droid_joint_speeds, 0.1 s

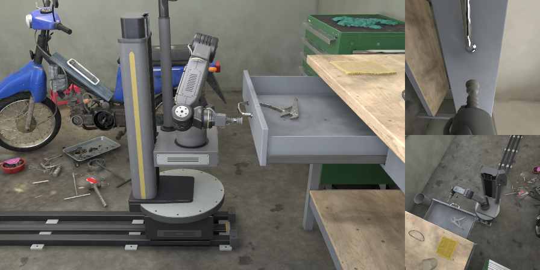R joints 58 23 -39 108 96 101 -48, 249 -443 802, 100 0 -6, 6 20 98, 40. Torso joints 100. Base. Camera 139 -1622 1282, -2 91 -41, 100 1 -1

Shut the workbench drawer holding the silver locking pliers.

[-0.04, 0.05, 0.10, 0.05, 0.19, -0.02, -0.06, 0.00, -0.001, 0.000, 0.000, 0.00]
